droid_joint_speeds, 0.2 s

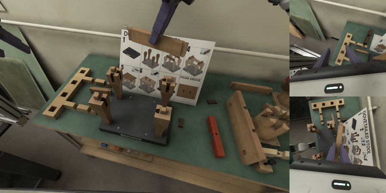R joints 94 17 -62 77 -91 100 1, 532 -17 351, 14 30 -94, 87 -49 -3, 17. L joints 137 79 -123 112 -103 77 51, 512 444 311, 55 17 -82, 30 -95 0, 66. Torso joints 373. Base. Head 2 52. Camera 145 3 555, 62 2 -79, 3 -100 0

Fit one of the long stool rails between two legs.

[-0.32, -0.23, -0.14, 0.02, -0.07, -0.31, -0.83, 1.00, 0.00, 0.00, 0.00, 0.00, 0.00, 0.00, 0.01, 0.49, 0.000, 0.000, 0.000, 0.00, 0.00, 0.00]
